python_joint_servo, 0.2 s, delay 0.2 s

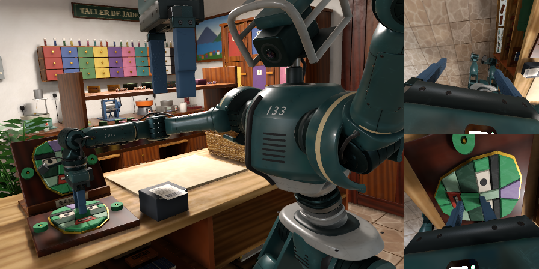R joints 77 46 -75 74 -100 93 13, 552 -323 61, 0 0 -100, 22 -97 0, 38. L joints -27 142 58 81 134 -109 37, 409 252 423, 0 0 -100, 0 -100 0, 110. Torso joints 374. Base. Camera 522 657 438, -35 -92 -19, -93 36 -5
right.servo_j([1.351, 0.803, -1.302, 1.288, -1.746, 1.630, 0.234])
right.gripper.move(0.038)
left.servo_j([-0.477, 2.475, 1.012, 1.418, 2.338, -1.903, 0.641])
left.gripper.move(0.110)
torso.move(0.374)
base.move(0.000, 0.000, 0.000)

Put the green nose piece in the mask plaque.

right.servo_j([1.333, 0.801, -1.307, 1.284, -1.753, 1.609, 0.232])
right.gripper.move(0.029)
